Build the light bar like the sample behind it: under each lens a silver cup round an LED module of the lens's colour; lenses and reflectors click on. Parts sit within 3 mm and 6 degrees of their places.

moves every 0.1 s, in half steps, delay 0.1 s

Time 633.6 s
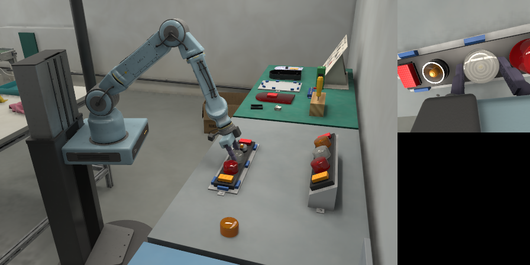C525 R535667559541590483465499406055e479551583

R500504500
R500498500
R500492500
hold
hold
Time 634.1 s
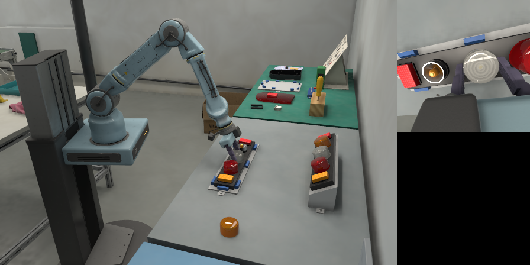C525 R535667559539591485465499406055e478550581

R500496502
hold
R498496500500500500500
hold
R500498500
R500504500
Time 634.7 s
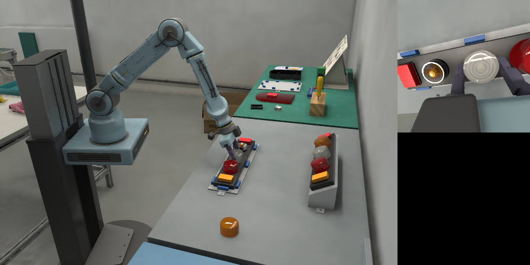C525 R535666559540591485465500406055e477549580

R500506502
hold
R498500502504500500510
R500500502502500500509
R500500502
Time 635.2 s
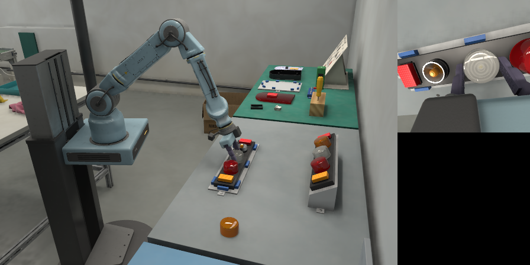C525 R535667559540591485465499406060e478550582

R500502502502500500500
hold
R500500500
hold
hold
hold
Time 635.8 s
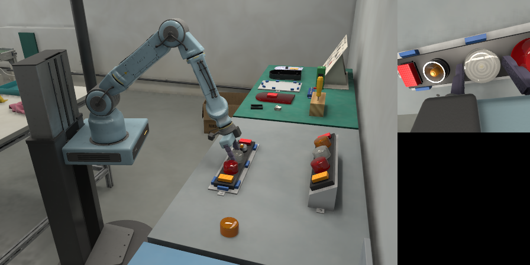C525 R535667560540591485465500406064e478550581

R500472500
R499448492
R493456457502500504500
R488482419503500510503
R485498397505500512500
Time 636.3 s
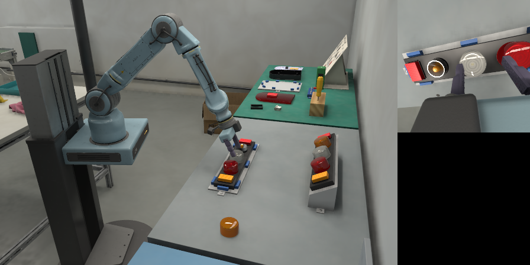C525 R535659554537592486465500406064e473545576

R483504397505500512500
R483508397505500512500
R483508397505500512500
R483506395505500512500
R483508397505500512500
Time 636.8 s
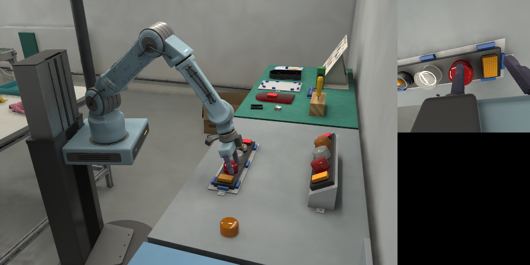C525 R530660525526596491465500406067e466550548

R483510397503500512500
R483508397503500512500
R483506395505502514500
R483508397505502512500
R483508397503500512500
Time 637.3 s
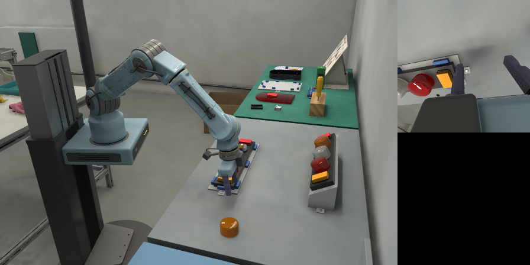C525 R525662497514599495465500406067e461561529

R483508395503500512500
R483508399505500512500
R483508401505500512500
R488506419503500510500
R492504443501500508500
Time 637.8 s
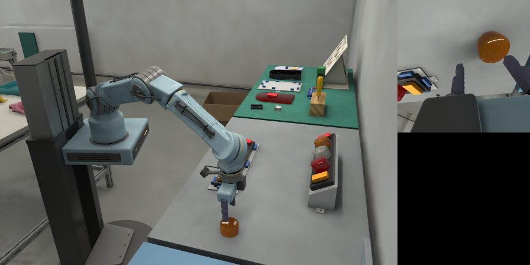C525 R521664469502600500465501406067e461579517

R496500470
R499500492
hold
R500500500
R502502500
R502518502
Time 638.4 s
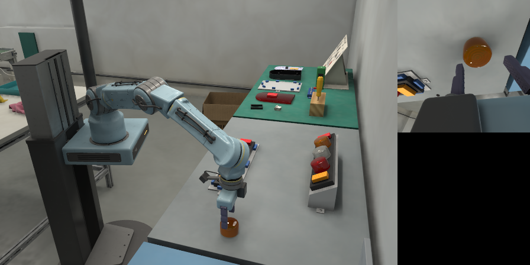C525 R520665464500600500465500406067e463587515

R502534504
R502538504
R502532502
R500522500
R500510500500500500479
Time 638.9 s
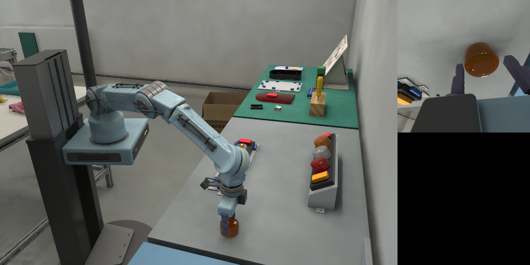C525 R520672464500600500465500406067e464591514

R500502498
R500500498
hold
hold
hold
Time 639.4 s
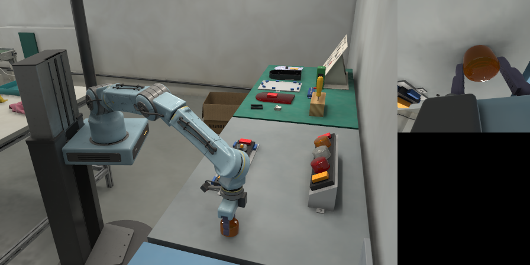C525 R520673464500600500465500406055e464593514

hold
R500472502
R501442510e490456505
R506424532e487432515
R510428557
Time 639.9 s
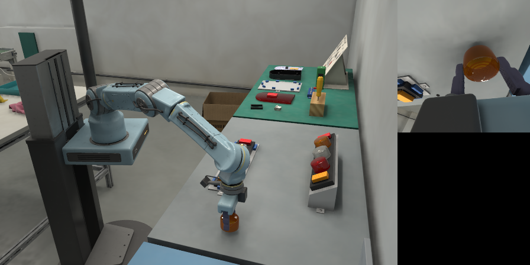C525 R520667465500600500465500406055e463588515

R516448581
R519472596
R521490604
R521498604
R521500604
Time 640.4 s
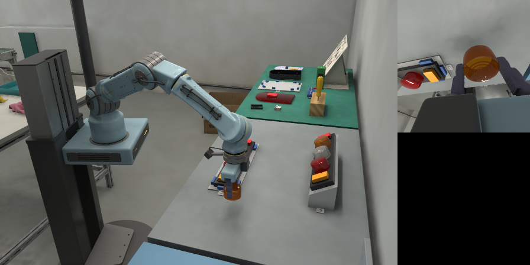C525 R525656487500600500465500406055e463568525

R521500606
R521500606
R519500604
R519500604
R519498604e515480545
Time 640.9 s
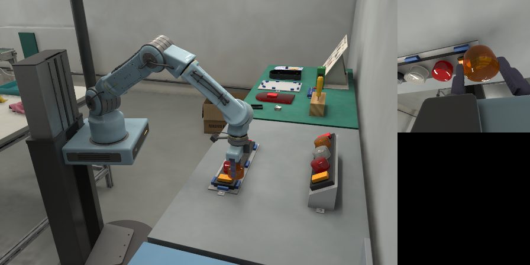C525 R530656516500600500465500406055e467558539

R521500604
R521500604
R521500606
R519500606
R519500604
